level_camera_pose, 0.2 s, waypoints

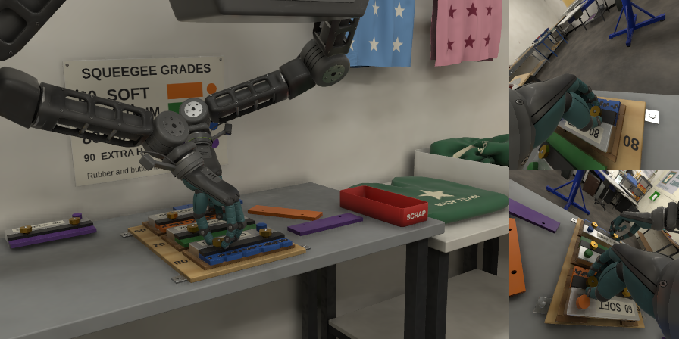R -109 335 1215, 1 100 0, 25 0 -97, 21, tips 15 28 124, 25 64 126, 6 64 125, -10 42 56. L -80 337 966, -1 100 0, -96 -1 29, 17, tips 15 -32 124, 24 -64 125, 6 -64 125, -10 -41 63. Base. Camera 1236, -1 21 98, 100 3 0
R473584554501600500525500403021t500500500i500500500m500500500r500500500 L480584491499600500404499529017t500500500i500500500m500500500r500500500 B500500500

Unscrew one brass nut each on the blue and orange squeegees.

R473584554501600500477500403028t501496500i500504500m500504500 L480584491500600500402500482003t501493498i499505499m500504499r500500497
